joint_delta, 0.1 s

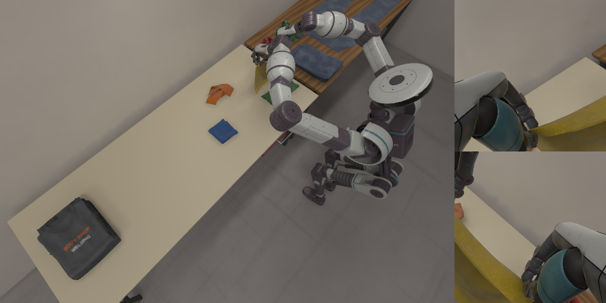R joints 134 40 -81 92 72 -75 42, 877 -117 1073, 4 1 -100, 98 21 4, 0, tips 22 52 151, 30 67 153, 6 68 153. L joints 152 35 -104 92 78 -70 60, 875 101 1088, 4 0 -100, -100 0 -4, 0, tips 21 -50 151, 29 -71 154, 6 -70 153. Torso joints 299. Base. Camera 270 1105 2178, 27 -33 -90, -74 -68 2

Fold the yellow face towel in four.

R482501498498494509499501t501504498i499497499m500500500 L485499497500494507504499t501494498i500505498m500501500 T503
